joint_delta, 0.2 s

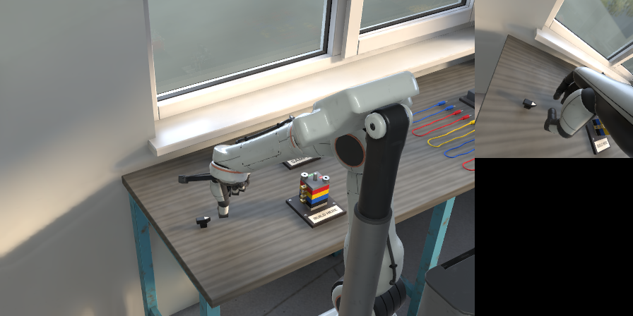R joints -14 3 127 -65 36 76, 584 49 63, 4 -4 -100, 89 -45 5, 13, tips 24 42 155, 25 91 157, 9 62 105, -14 57 94, -30 55 84. Torso joints 348. Base. Camera -514 642 1128, 70 -41 -59, -50 -86 0

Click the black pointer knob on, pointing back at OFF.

R488524499477463535501t500500500i500500500m500500500r500500500l501499499 B500500500
